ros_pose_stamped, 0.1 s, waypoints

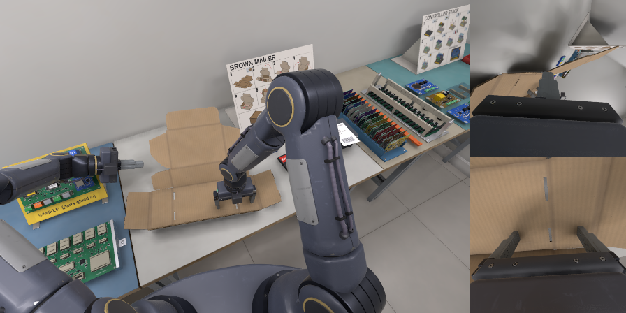R 404 -76 815, 0 0 -100, 1 -100 0, 110. L 567 238 900, 23 -86 -46, 50 -30 81, 0. Base. Head -10 52. Camera 44 -12 1545, 61 -11 -79, -17 -98 0
right_pose: {position: {x: 0.4035, y: -0.0764, z: 0.8147}, orientation: {x: -1.000, y: -0.003, z: -0.001, w: 0.000}}
right_gripper: {position: 0.1097}
left_pose: {position: {x: 0.5665, y: 0.2384, z: 0.9002}, orientation: {x: 0.804, y: 0.287, z: -0.040, w: 0.519}}
left_gripper: {position: 0.0000}
base: {forward: 0.0000, left: 0.0000, turn_left: 0.000}
head: {pan: -0.175, tilt: 0.906}

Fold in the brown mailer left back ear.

right_pose: {position: {x: 0.4025, y: -0.0765, z: 0.8010}, orientation: {x: -1.000, y: -0.011, z: 0.000, w: 0.001}}
right_gripper: {position: 0.1098}
left_pose: {position: {x: 0.5672, y: 0.2417, z: 0.8821}, orientation: {x: 0.669, y: 0.549, z: -0.165, w: 0.473}}
base: {forward: -0.0001, left: -0.0001, turn_left: 0.000}
head: {pan: -0.177, tilt: 0.907}
